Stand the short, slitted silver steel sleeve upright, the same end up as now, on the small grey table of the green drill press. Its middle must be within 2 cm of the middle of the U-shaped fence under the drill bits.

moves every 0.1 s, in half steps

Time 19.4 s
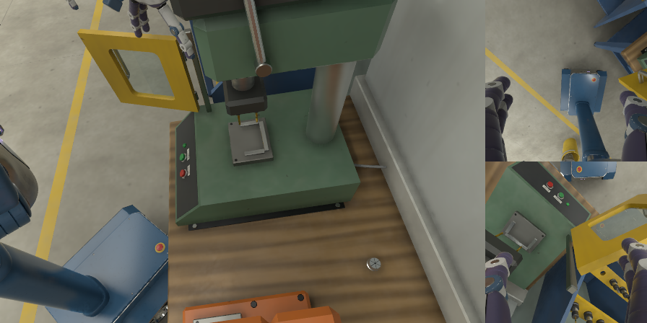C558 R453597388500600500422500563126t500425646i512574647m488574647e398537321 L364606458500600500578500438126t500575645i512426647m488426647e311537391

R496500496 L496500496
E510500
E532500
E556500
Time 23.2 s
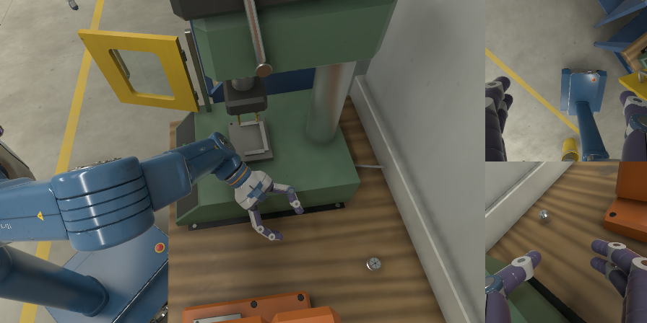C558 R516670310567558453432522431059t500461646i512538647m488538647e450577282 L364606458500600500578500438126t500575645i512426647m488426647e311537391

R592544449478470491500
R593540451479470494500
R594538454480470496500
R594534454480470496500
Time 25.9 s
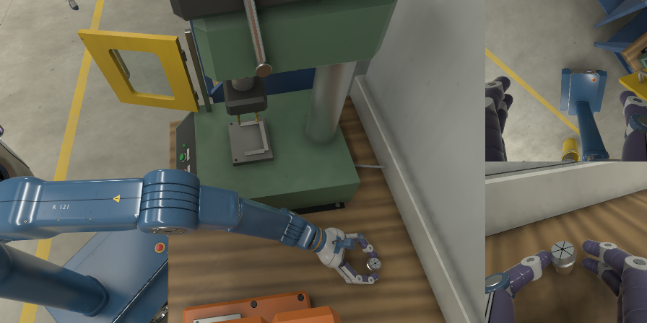C558 R565695291586542471468500405034t500475644i512526646m488526646e459609295 L364606458500600500578500438126t500575645i512426647m488426647e311537391

R497498490i500503501m500503501
hold
hold
hold
Rt500504500i500495500m500495500
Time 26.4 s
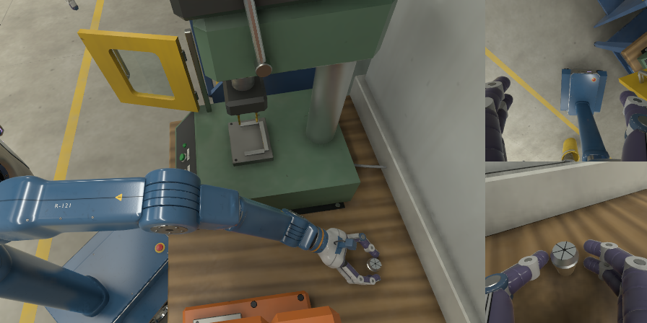C558 R566696290586542471468500405041t500470645i512529647m488529647e459610296 L364606458500600500578500438126t500575645i512426647m488426647e311537391

hold
Rt500504500i500495500m500495500
Rt500504500i500495500m500495500
Rt500504500i500495500m500495500
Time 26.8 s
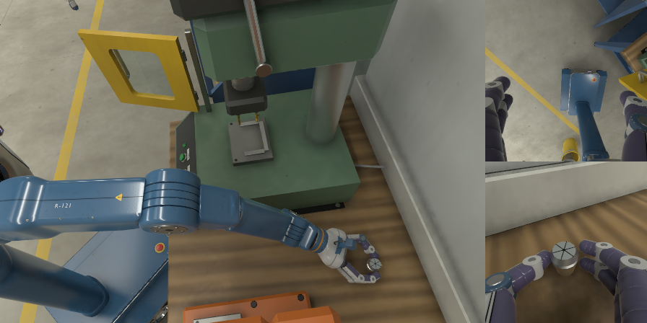C558 R566696290586542471468500405030t500475645i512523647m488522647e459610296 L364606458500600500578500438126t500575645i512426647m488426647e311537391

Rt500504500i500495500m500495500
Rt500499500i500495500m500495500
Ri500499500m500495500
Rt500503499i500498499m500498499
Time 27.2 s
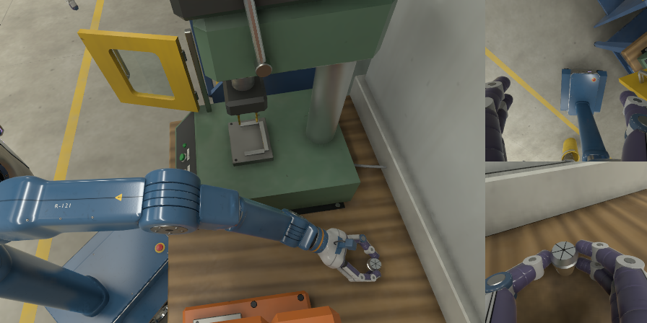C558 R566696290586542471468500405026t500475645i512519647m488518647e459610296 L364606458500600500578500438126t500575645i512426647m488426647e311537391

Rt500510497i500496498m500497498
Rt500515496i500491497m500494497
Rt500514496i500490497m500492497
R493492491t500512496m500491497
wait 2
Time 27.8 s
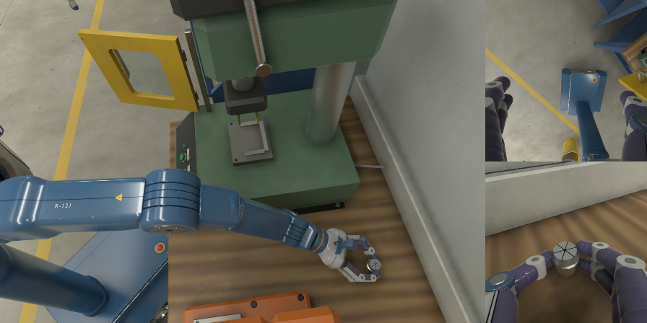C558 R566696290586542471468500405023t500479645i512519646m488518646e459610296 L364606458500600500578500438126t500575645i512426647m488426647e311537391

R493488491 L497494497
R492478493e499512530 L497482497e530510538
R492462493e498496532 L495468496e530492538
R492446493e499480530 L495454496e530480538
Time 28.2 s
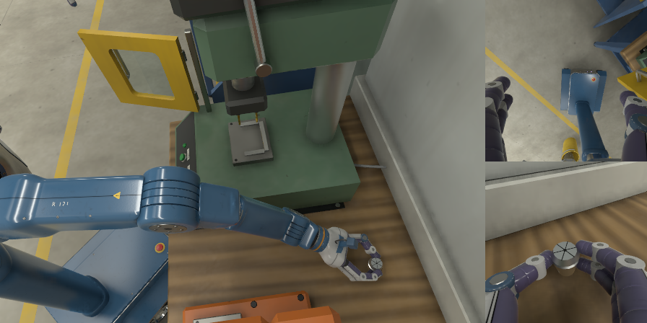C558 R566692291586542471468500405023t500479645i512519646m488518646e459607296 L365603459500600500578500438126t500575645i512426647m488426647e311534391

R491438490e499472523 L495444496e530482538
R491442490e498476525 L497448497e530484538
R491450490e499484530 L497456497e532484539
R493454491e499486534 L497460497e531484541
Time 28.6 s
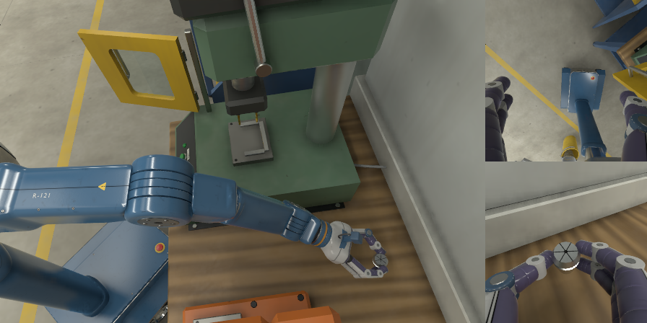C558 R566682290586542471468500405018t500481644i512515645m488518646e459596294 L364592458500600500578500438126t500575645i512426647m488426647e311525391

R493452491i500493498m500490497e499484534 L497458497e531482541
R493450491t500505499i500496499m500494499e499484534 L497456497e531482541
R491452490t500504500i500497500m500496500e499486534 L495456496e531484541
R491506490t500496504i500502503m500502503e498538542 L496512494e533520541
